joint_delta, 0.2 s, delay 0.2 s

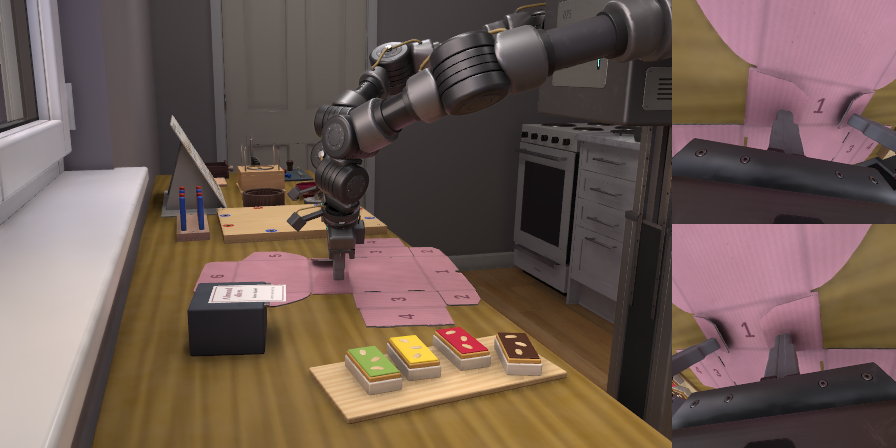R joints 79 14 -117 65 -42 13 -32, 601 -102 828, 1 34 -94, -4 -94 -34, 0. L joints 77 5 -114 54 -47 16 -37, 606 41 828, -1 -34 -94, -4 -94 34, 0. Torso joints 815. Camera 741 1196 1206, -11 -97 -23, -99 11 0

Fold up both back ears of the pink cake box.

R511509504519489495505500 L511513506529491487508501
